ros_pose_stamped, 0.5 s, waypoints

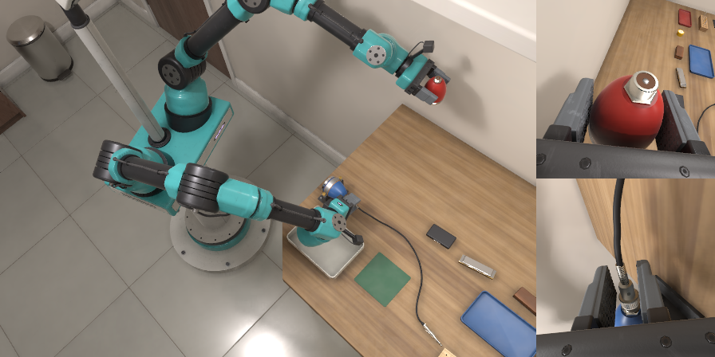R 732 -10 63, 28 85 -45, -16 -42 -89, 24. L 870 279 328, 92 -18 -35, -20 -98 -1, 60. Camera 952 -580 1396, -33 36 -87, 89 42 -16
right_pose: {position: {x: 0.7318, y: -0.0096, z: 0.0627}, orientation: {x: -0.840, y: 0.146, z: -0.078, w: 0.517}}
right_gripper: {position: 0.0241}
left_pose: {position: {x: 0.8703, y: 0.2790, z: 0.3278}, orientation: {x: 0.818, y: -0.083, z: 0.566, w: 0.054}}
left_gripper: {position: 0.0603}

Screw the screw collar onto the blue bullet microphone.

right_pose: {position: {x: 0.7317, y: -0.0091, z: 0.0615}, orientation: {x: -0.844, y: 0.145, z: -0.076, w: 0.511}}
right_gripper: {position: 0.0001}
left_pose: {position: {x: 0.8702, y: 0.2791, z: 0.3283}, orientation: {x: 0.818, y: -0.083, z: 0.566, w: 0.054}}
left_gripper: {position: 0.0503}
